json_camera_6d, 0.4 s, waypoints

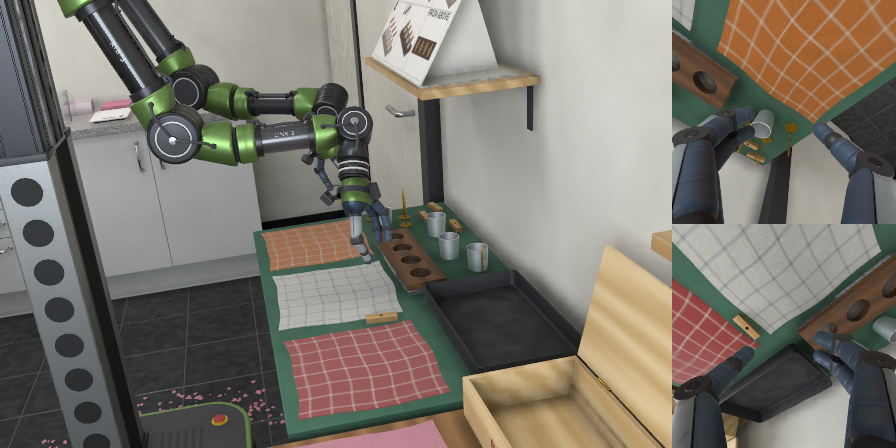R 78 43 1397, 32 88 36, 40 -47 78, 65, tips 0 -42 145, 12 40 146, -12 40 146. L 11 -94 1760, 32 86 41, -67 -10 73, 63, tips 0 41 145, 12 -40 146, -12 -40 146. Base. Camera 695, -10 -92 -37
{"right": {"position": [0.078, 0.043, 1.397], "rotation": [-0.857, 0.106, 0.504, 0.404, -0.470, 0.785], "gripper": 0.065, "thumb": [0.000, -0.042, 0.145], "index": [0.012, 0.040, 0.146], "middle": [-0.012, 0.040, 0.146]}, "left": {"position": [0.011, -0.094, 1.760], "rotation": [-0.671, 0.505, -0.542, -0.671, -0.102, 0.735], "gripper": 0.063, "thumb": [0.000, 0.041, 0.145], "index": [0.012, -0.040, 0.146], "middle": [-0.012, -0.040, 0.146]}, "base": [0.000, 0.000, 0.000]}

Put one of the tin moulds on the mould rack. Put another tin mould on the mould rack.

{"right": {"position": [0.079, 0.029, 1.408], "rotation": [-0.922, 0.385, 0.045, -0.102, -0.352, 0.930], "gripper": 0.066, "thumb": [0.000, -0.042, 0.145], "index": [0.012, 0.040, 0.147], "middle": [-0.012, 0.040, 0.147]}, "left": {"position": [0.014, -0.101, 1.753], "rotation": [-0.905, 0.421, -0.063, -0.224, -0.344, 0.912], "gripper": 0.065, "thumb": [0.000, 0.042, 0.145], "index": [0.012, -0.041, 0.146], "middle": [-0.012, -0.041, 0.146]}, "base": [0.000, 0.000, 0.000]}
